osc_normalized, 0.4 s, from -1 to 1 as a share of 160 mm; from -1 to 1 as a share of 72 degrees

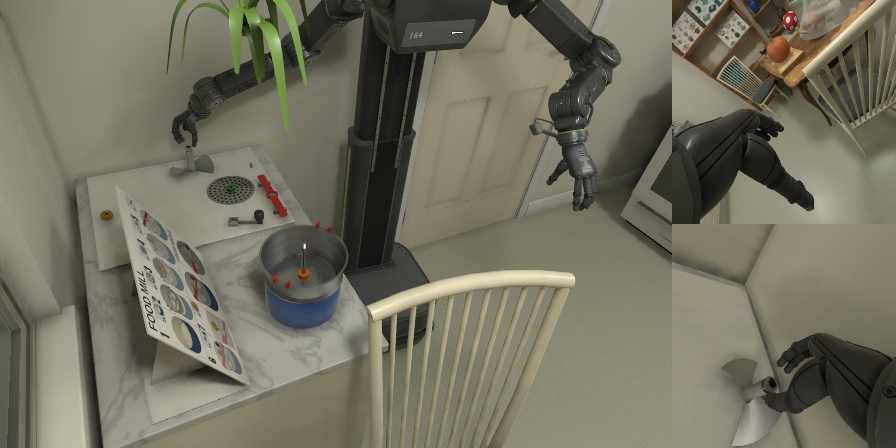R -139 -637 116, 0 0 -100, -71 -71 0, 36, tips 13 15 105, 20 64 105, 5 63 106, -8 34 56, -17 33 50. L 533 159 256, 0 0 -100, -100 0 0, 81, tips 13 10 103, 18 -89 104, 3 -89 105, -11 -90 102, -24 -88 86. Base. Camera 1179 -667 898, -70 28 -65, 33 94 6

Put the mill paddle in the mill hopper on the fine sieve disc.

[0.004, -0.003, -0.140, -0.004, 0.005, 0.007, 0.39, 0.001, 0.034, 0.000, 0.000, -0.035, -0.004, 0.000, -0.048, 0.000, 0.000, 0.000, 0.000, 0.000, 0.000, 0.000, 0.000, 0.000, 0.000, 0.000, 0.000, 0.000, -1.00, 0.000, 0.000, 0.000, 0.000, 0.000, 0.000, 0.000, 0.000, 0.000, 0.000, 0.000, 0.000, 0.000, 0.000, 0.000, 0.000, 0.000, 0.000]
